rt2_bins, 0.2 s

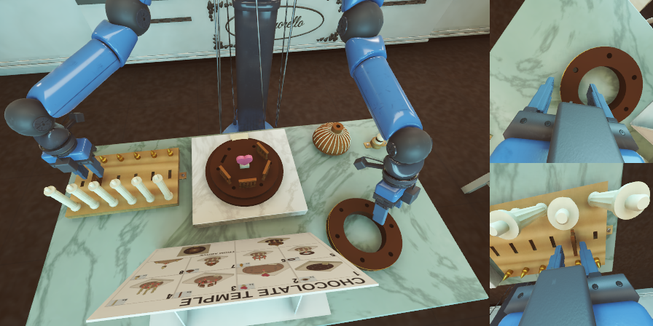R 533 -449 58, 0 0 -100, 18 -98 0, 32. L 604 370 39, 26 22 -94, 64 -77 0, 66. Base. Camera 846 -6 635, -53 -2 -85, -4 100 1

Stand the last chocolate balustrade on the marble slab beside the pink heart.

0 129 124 113 129 127 126 168 128 128 128 128 128 128 76 128 128 128
